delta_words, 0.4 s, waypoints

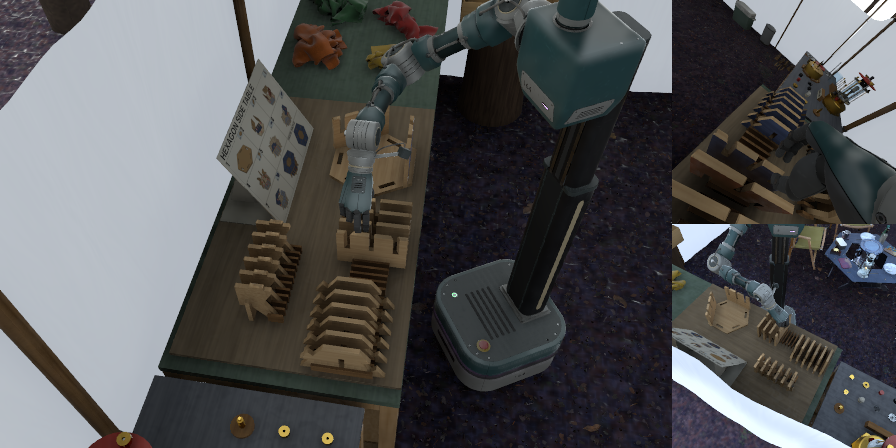R 23 1205 976, 0 100 0, -18 0 -98, 22, tips 15 28 125, 24 65 125, 7 65 125, -10 40 66, -21 39 60. Base. Camera 2191, -3 78 63, 100 4 0

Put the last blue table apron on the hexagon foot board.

R down 12 near 3 tipaway 0 close 1t500500500i500500500m500500500r500500500l500500500
